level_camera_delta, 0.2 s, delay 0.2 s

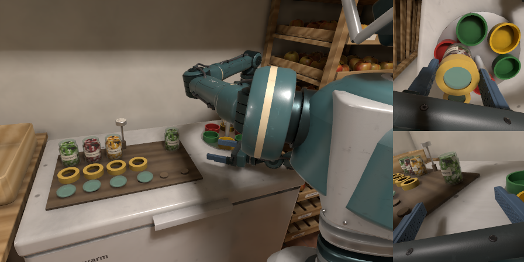R 95 458 760, -91 10 41, 41 0 91, 108. L 221 368 944, 0 100 0, -92 0 -38, 61. Base. Camera 506, 2 45 89, 100 -5 0

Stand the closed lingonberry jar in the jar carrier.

R500500500 L512505524501491500489 B500500500
